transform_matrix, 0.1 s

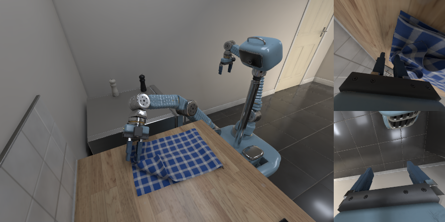R 425 -201 932, 0 0 -100, 0 100 0, 94. L -168 781 944, -65 38 -65, -17 -91 -37, 26. Camera -575 806 1405, 77 -33 -55, -41 -91 -4
right matrix: -1.000 0.001 -0.002 0.425 0.001 1.000 0.000 -0.201 0.002 0.000 -1.000 0.932; gripper: 0.094
left matrix: 0.741 -0.165 -0.651 -0.168 0.134 -0.913 0.384 0.781 -0.658 -0.372 -0.655 0.944; gripper: 0.026

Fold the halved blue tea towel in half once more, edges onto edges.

right matrix: -1.000 0.001 -0.002 0.425 0.001 1.000 0.001 -0.202 0.002 0.001 -1.000 0.931
left matrix: 0.733 -0.213 -0.646 -0.167 0.141 -0.882 0.450 0.784 -0.666 -0.421 -0.616 0.957; gripper: 0.030
